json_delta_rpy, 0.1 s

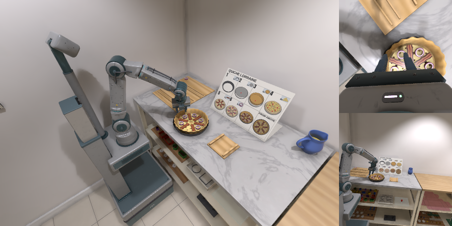R 417 -187 77, 17 25 -95, 83 -56 1, 44. Base. Camera -109 -882 820, 40 64 -65, 80 -60 -10

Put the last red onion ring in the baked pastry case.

{"arm": {"position": {"x": 15.4, "y": 16.4, "z": 1.0}, "rotation": {"roll": 0.0, "pitch": 0.1, "yaw": -2.1}}}
